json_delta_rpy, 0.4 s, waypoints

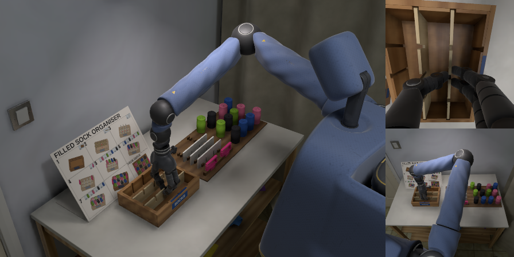R 659 146 848, -3 -1 -100, -98 -20 3, 2, tips 0 -13 176, 15 11 178, -15 12 178. Base. Camera -331 873 1960, 62 -55 -56, -66 -75 0

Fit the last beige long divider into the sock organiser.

{"arm": {"position": {"x": 3.7, "y": -3.3, "z": 20.0}, "grip": 0.07, "thumb": {"thumb_x": 0.0, "thumb_y": -3.8, "thumb_z": 0.1}, "index": {"index_x": 0.0, "index_y": 5.5, "index_z": 0.1}, "middle": {"middle_x": 0.0, "middle_y": 4.3, "middle_z": 0.1}}}
